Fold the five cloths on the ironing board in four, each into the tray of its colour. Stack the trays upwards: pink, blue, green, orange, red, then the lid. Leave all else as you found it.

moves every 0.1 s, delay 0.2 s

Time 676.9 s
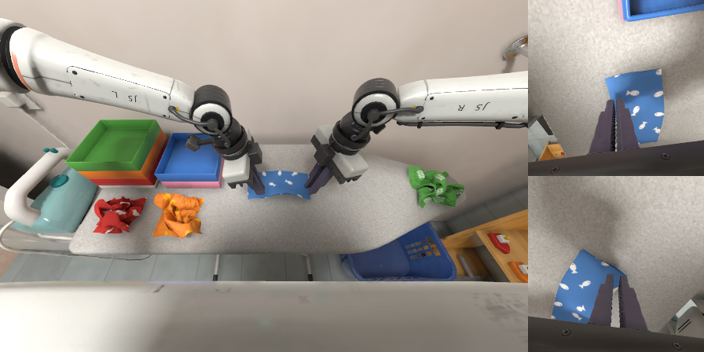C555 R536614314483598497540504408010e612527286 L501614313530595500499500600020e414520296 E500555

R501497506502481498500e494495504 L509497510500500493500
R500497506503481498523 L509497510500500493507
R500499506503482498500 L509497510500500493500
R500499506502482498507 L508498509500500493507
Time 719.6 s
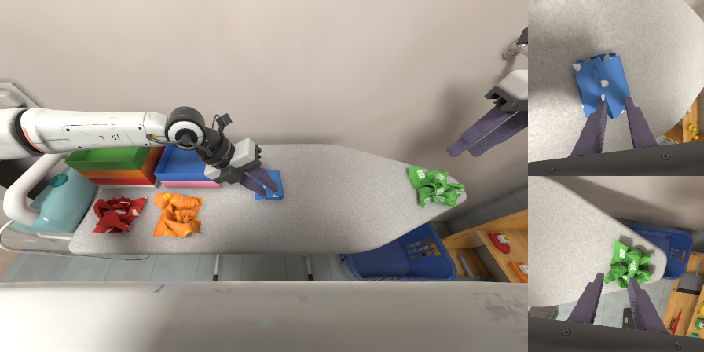C555 R620584321500600500600500501041e637530249 L507614313557582500582443500031e398545289 E500555

hold
L499501500500500499492
L498501500500500499485
L498501500
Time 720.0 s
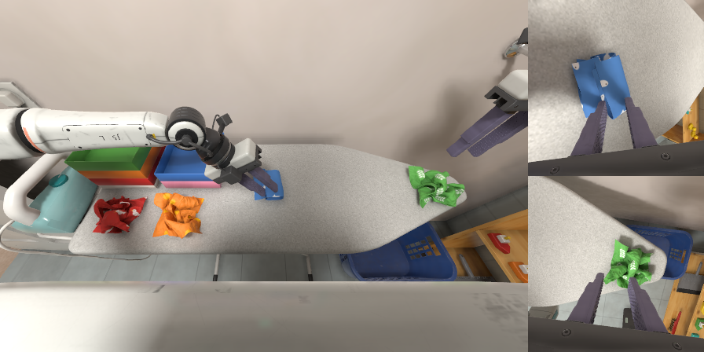C555 R620584321500600500600500501041e637530249 L507614313558582501582442500031e398545289 E500555

L499501499
L499501499
hold
hold
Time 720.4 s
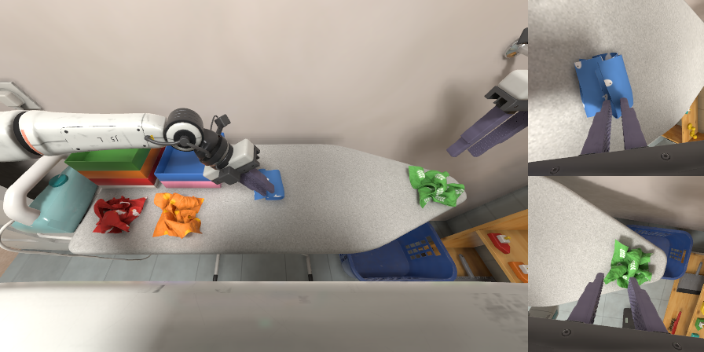C555 R620584321500600500600500501041e637530249 L506614312558582500582442500016e397546289 E500555

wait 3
L500500500500501500492
L500500500500501500492
L500500500500500500492
hold
